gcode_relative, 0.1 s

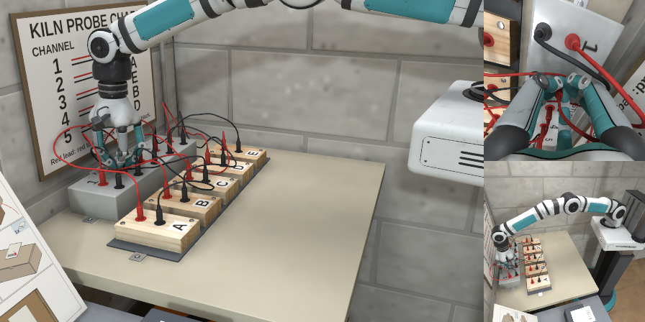R 772 214 83, 2 5 -100, 91 -42 0, 2, tips 0 -9 145, 8 -3 144, 5 7 144, -5 7 144, -19 -6 143. Base. Camera 34 858 468, 50 -78 -38, -84 -54 0

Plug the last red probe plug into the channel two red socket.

G91 G1 X-0.2 Y0.3 Z-2.4 A0.0 B0.0 C0.0 S20.0
M100 (thumb) 0.0 2.1 -2.0
M100 (index) -3.0 1.0 -3.5
M100 (middle) -1.5 -2.5 -3.5
M100 (ring) 2.1 -2.5 -3.5
M100 (little) 3.1 1.1 -3.1
